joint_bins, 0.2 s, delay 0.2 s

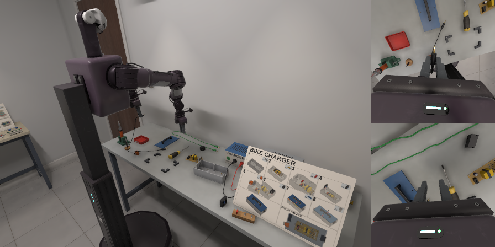R joints 77 4 -120 56 -56 3 -12, 544 -54 913, 5 -2 -100, -36 -93 0, 28. L joints 102 49 -120 135 -62 -14 -30, 335 143 1075, 10 -11 -99, -35 -93 7, 12. Torso joints 924. Base. Camera -417 -1037 1586, 65 64 -41, 67 -74 -9

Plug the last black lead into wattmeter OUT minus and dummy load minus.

120 125 136 144 122 107 163 43 128 128 128 128 128 128 128 0 128 128 128 128
